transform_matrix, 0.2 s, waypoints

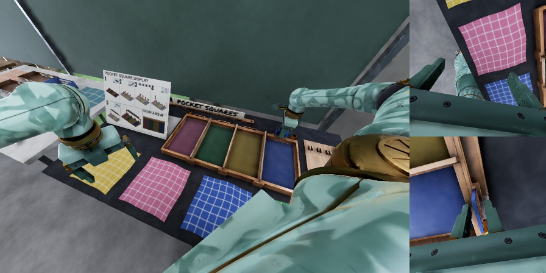R 302 -664 856, -1 0 -100, 56 -83 0, 24. L 440 52 1032, 0 0 -100, 0 -100 0, 110. Base. Head -35 48. Camera 126 -46 1385, 55 -38 -74, -58 -82 0
right matrix: 0.825 0.564 -0.007 0.302 0.564 -0.825 -0.003 -0.664 -0.008 -0.001 -1.000 0.856; gripper: 0.024
left matrix: 1.000 0.001 -0.001 0.440 0.001 -1.000 0.000 0.052 -0.001 0.000 -1.000 1.032; gripper: 0.110
base: 0.000 0.000 0.000
head: -0.613 0.839

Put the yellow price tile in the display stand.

right matrix: 0.826 0.564 -0.007 0.302 0.564 -0.826 -0.003 -0.664 -0.007 -0.001 -1.000 0.861
left matrix: 1.000 0.001 0.000 0.440 0.001 -1.000 0.000 0.052 0.000 0.000 -1.000 1.032
